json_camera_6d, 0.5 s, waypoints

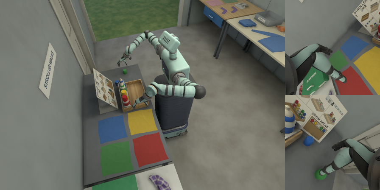R -222 -338 1812, 7 64 77, -99 14 -3, 77, tips 13 -6 104, 18 84 106, 4 84 106. L -14 83 1179, 7 63 77, 97 -22 10, 81, tips 13 10 103, 18 -89 104, 3 -90 105. Base. Camera 1356, -7 -64 -77
{"right": {"position": [-0.222, -0.338, 1.812], "rotation": [0.126, 0.757, -0.641, -0.990, 0.140, -0.030], "gripper": 0.077, "thumb": [0.013, -0.006, 0.104], "index": [0.018, 0.084, 0.106], "middle": [0.004, 0.084, 0.106]}, "left": {"position": [-0.014, 0.083, 1.179], "rotation": [-0.234, -0.741, 0.629, 0.970, -0.224, 0.096], "gripper": 0.081, "thumb": [0.013, 0.010, 0.103], "index": [0.018, -0.089, 0.104], "middle": [0.003, -0.090, 0.105]}, "base": [0.000, 0.000, 0.000]}

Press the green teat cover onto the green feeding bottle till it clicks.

{"right": {"position": [-0.226, -0.361, 1.884], "rotation": [0.072, 0.767, -0.637, -0.995, 0.100, 0.007], "gripper": 0.077, "thumb": [0.013, -0.006, 0.105], "index": [0.018, 0.084, 0.106], "middle": [0.004, 0.084, 0.106]}, "left": {"position": [-0.014, 0.083, 1.179], "rotation": [-0.234, -0.741, 0.630, 0.970, -0.224, 0.096], "gripper": 0.081, "thumb": [0.013, 0.010, 0.103], "index": [0.018, -0.089, 0.104], "middle": [0.003, -0.090, 0.105]}, "base": [0.000, 0.000, 0.000]}
